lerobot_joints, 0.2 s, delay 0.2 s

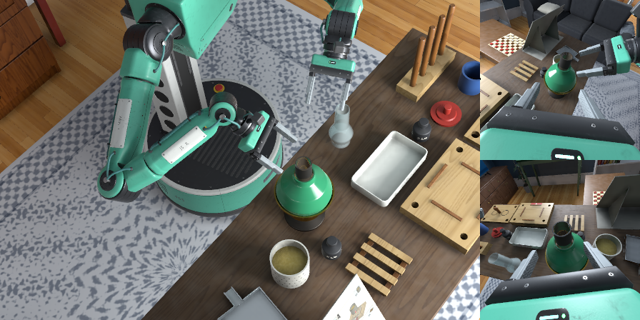R joints 26 62 -10 134 48 -80 -141, 554 -350 293, 79 8 -61, 10 -100 0, 94. L joints 68 5 -52 93 -110 71 -5, 593 -188 345, 16 -79 -59, -98 -20 0, 80. Torso joints 557. Base. Camera 1010 -1113 1738, -33 41 -85, 87 49 -10
{"right_j1.pos": 25.6, "right_j2.pos": 62.3, "right_j3.pos": -9.9, "right_j4.pos": 134.3, "right_j5.pos": 48.3, "right_j6.pos": -79.9, "right_j7.pos": -141.2, "right_grip.pos": 85, "left_j1.pos": 68.3, "left_j2.pos": 5.0, "left_j3.pos": -51.7, "left_j4.pos": 93.0, "left_j5.pos": -109.7, "left_j6.pos": 70.6, "left_j7.pos": -4.8, "left_grip.pos": 73, "t1.pos": 556.9, "forward.pos": 0.0, "left.pos": 0.0, "turn_left.pos": 0.0}

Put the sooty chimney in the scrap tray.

{"right_j1.pos": 23.9, "right_j2.pos": 60.9, "right_j3.pos": -12.1, "right_j4.pos": 130.7, "right_j5.pos": 45.1, "right_j6.pos": -75.9, "right_j7.pos": -143.1, "right_grip.pos": 85, "left_j1.pos": 68.4, "left_j2.pos": 4.9, "left_j3.pos": -51.8, "left_j4.pos": 93.0, "left_j5.pos": -109.8, "left_j6.pos": 70.6, "left_j7.pos": -4.4, "left_grip.pos": 73, "t1.pos": 556.8, "forward.pos": 0.0, "left.pos": 0.0, "turn_left.pos": 0.0}
